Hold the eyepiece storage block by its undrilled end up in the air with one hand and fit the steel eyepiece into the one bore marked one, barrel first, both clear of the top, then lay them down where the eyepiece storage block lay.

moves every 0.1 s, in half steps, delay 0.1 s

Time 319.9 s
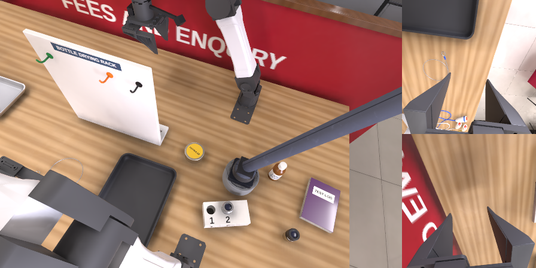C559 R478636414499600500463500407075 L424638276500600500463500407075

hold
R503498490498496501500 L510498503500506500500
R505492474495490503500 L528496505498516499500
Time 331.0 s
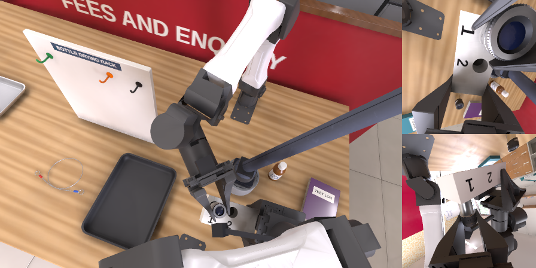C559 R525613267542526413590496543028 L532637275490594532526471592060

R499504504
R499504504
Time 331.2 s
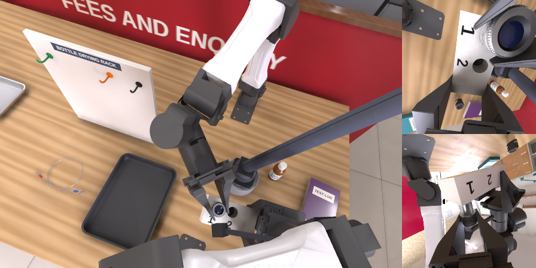C559 R525614268542526413590496543028 L532637275490594532526471592060

R497502503
R501500504
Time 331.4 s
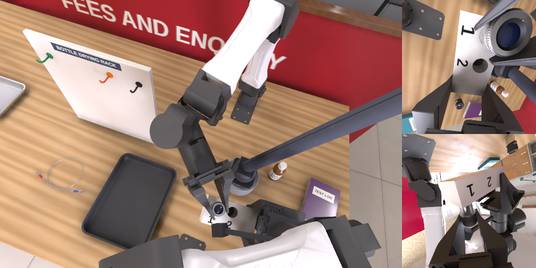C559 R525615268542526413590497543028 L531637275490594532526471592060

R503500503
R503504503
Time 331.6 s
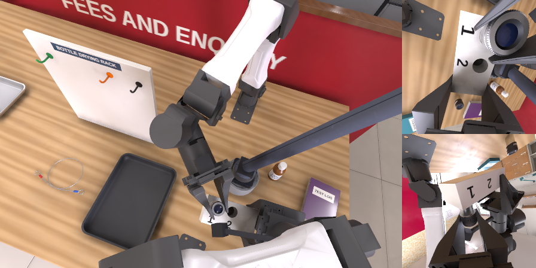C559 R525615269542525413590497543028 L531637275490594533527471592060

R499504502
R499502502
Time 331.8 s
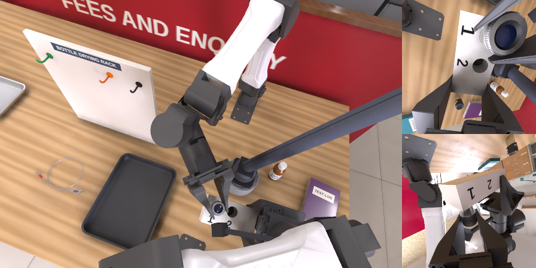C559 R525615269542525413590497543028 L531637275490594533527471592060

R500500500
hold
hold
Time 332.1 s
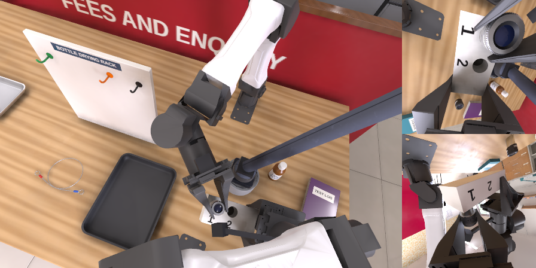C559 R525616269542526413590497543028 L531637275490594533527471592060

R499504502
R498512506499498502500
R500516506498498501500
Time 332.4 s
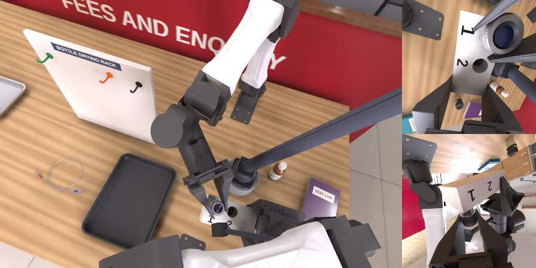C559 R525617269542526413590497543028 L531637275490594533527471592060

R500516506496500501500
R499514504497500497500
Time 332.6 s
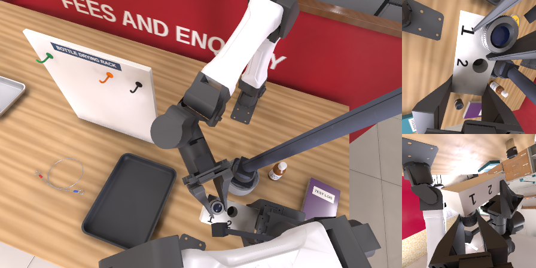C559 R525619270542526413590498543028 L531637275490594533527471592060

R499508504499500496500
R499504502502500499500
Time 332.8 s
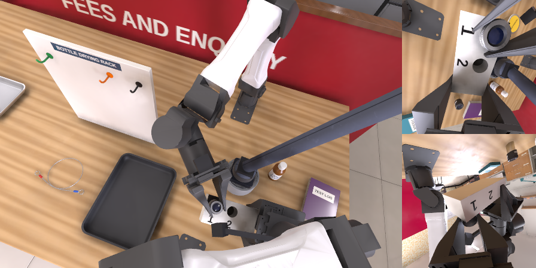C559 R525620270542525413590497543028 L531637275490594533526471592060

R499506502
R499506502501500502500
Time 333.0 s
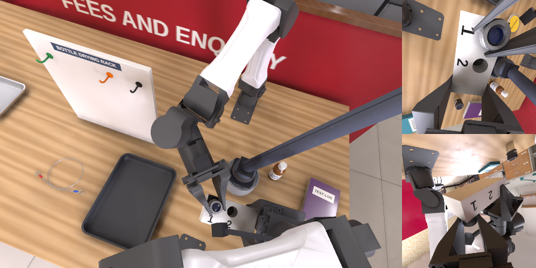C559 R525620270542525413590497543028 L531637275490594533526471592060

hold
hold
hold
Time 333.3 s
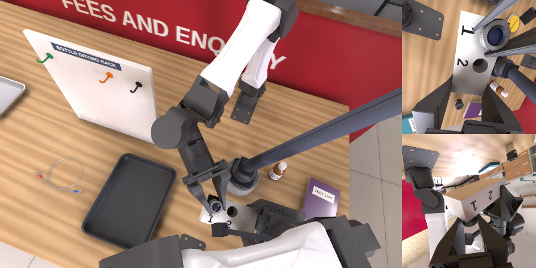C559 R525620270542525413590497543028 L531637275490594533526471592060

R498504499502500501515
hold
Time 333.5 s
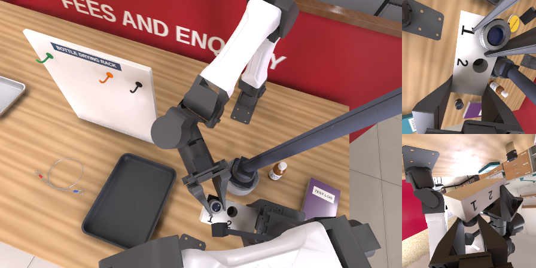C559 R525620270543525413590496543039 L531637275490594533526471592060

hold
hold
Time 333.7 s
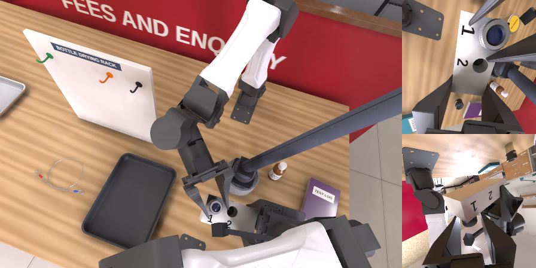C559 R525620270543525413590496543043 L531637275490594533526471592060

R499494498
R500478494
R502466499502502501500
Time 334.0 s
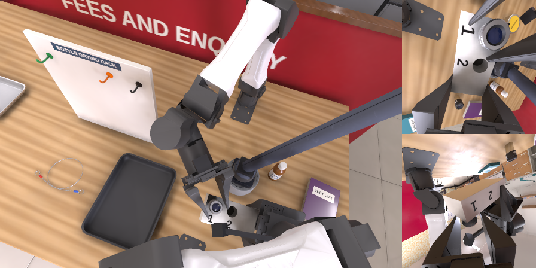C559 R525619270543526413590496543043 L531637275490594533526471592060

R508458515505506497500
R514462541508512492500 L490496506502498507500
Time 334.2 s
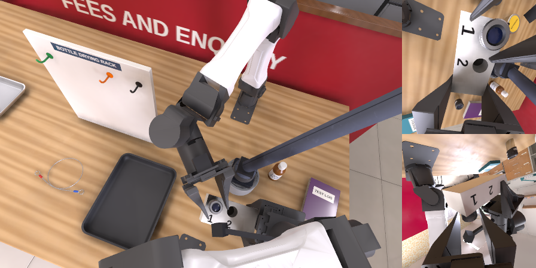C559 R525616270542526413590496542043 L531637275490594533526471592060

R516474571514520487500 L492504506496494505500
R513488589519524484500 L496512507489488503500
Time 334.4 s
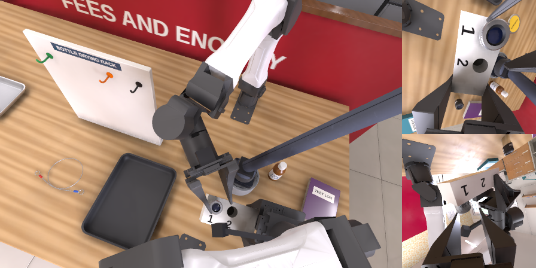C559 R526613273540527412592493539043 L531637275490594532526471592060

R500496591521528483500 L500522508482482503500
R493498577519524484500 L500530508477476502500
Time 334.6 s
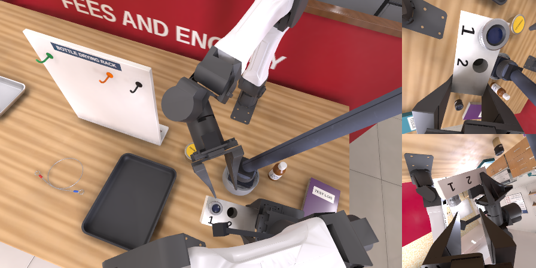C559 R528611283533531411594485530043 L532639275489596526520477595060

R490498558516520488500 L500536508471474498500
R494500538510512492500 L500540506472474495500
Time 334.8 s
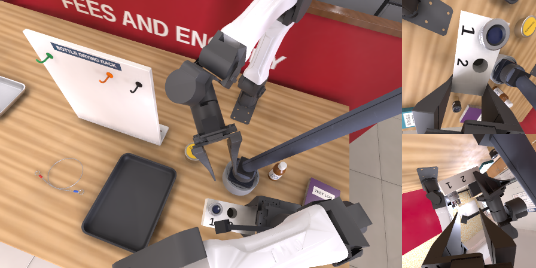C559 R527611289529535411595480523043 L533642275488598518513483598060

L503544505473476493500
L500546508479482494500
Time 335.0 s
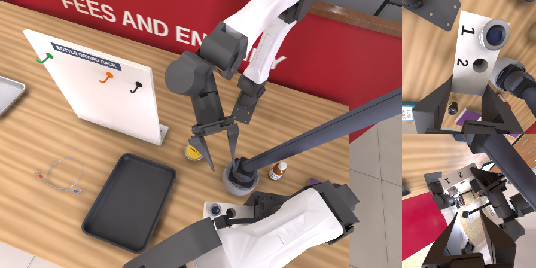C559 R526611293526537411596476518043 L534646276491599507504493600060

L495550517488490499500
L491546518495498503500
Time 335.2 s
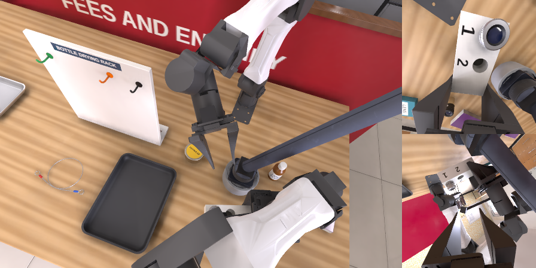C559 R526611293525537411595476517043 L536652277495600498496502600060

R499500502 L492536514499500502500
L495526509499500502500
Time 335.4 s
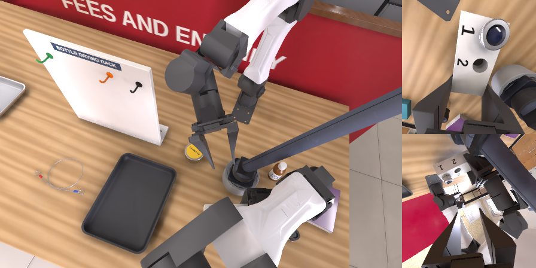C559 R526611293525537411595476517043 L536657279496600497495503600060

L498524506500500500500
L499518502500502500500
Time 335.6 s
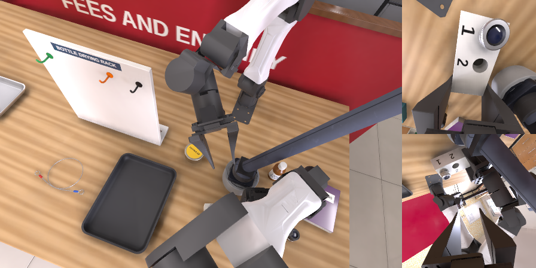C559 R526611294525537411595476517043 L536659279497600497495503600060

hold
L494504500
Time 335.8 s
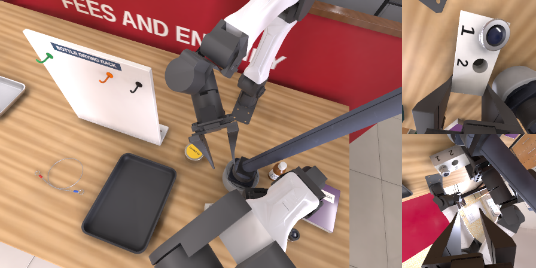C559 R526611294525537411595476517043 L537661279498600496496503600060

hold
hold
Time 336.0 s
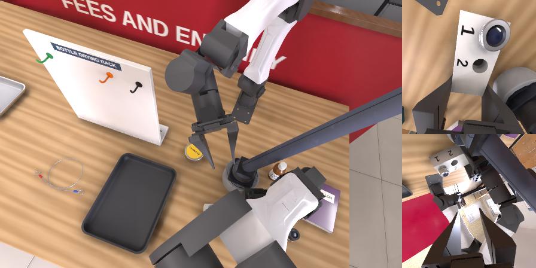C559 R526611294525537411595476517043 L537661279498600496496503600060

L498502501499500502515
hold
hold
